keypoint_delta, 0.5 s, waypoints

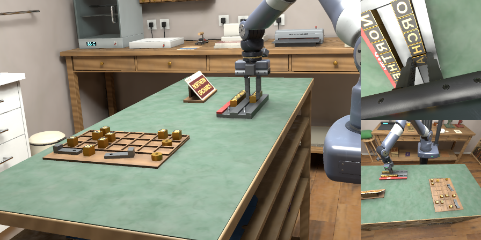R 229 343 1517, 0 100 0, 93 -1 -37, 23. Base. Camera 1243, -2 26 96, 100 6 0

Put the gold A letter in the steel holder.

R500502500486500506514500494 B500500500
